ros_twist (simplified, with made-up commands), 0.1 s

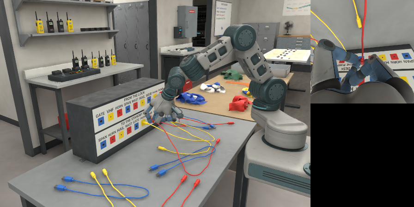R 586 106 139, 50 -9 -86, 72 59 36, 23, tips 0 -25 127, -23 0 99, 0 18 156, -18 0 156. Base. Camera -8 963 571, 54 -78 -31, -83 -56 -2

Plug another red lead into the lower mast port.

twist: {linear: {x: 0.130, y: 0.085, z: 0.027}, angular: {x: -0.03, y: -0.04, z: 0.47}}
gripper: {position: 0.009}
thumb: {thumb_x: 0.000, thumb_y: 0.000, thumb_z: 0.000}
index: {index_x: 0.000, index_y: 0.000, index_z: 0.000}
middle: {middle_x: 0.000, middle_y: 0.000, middle_z: 0.000}
ring: {ring_x: 0.000, ring_y: 0.000, ring_z: 0.000}
cmd_vel: {linear: {x: 0.000, y: 0.000}, angular: {z: 0.00}}
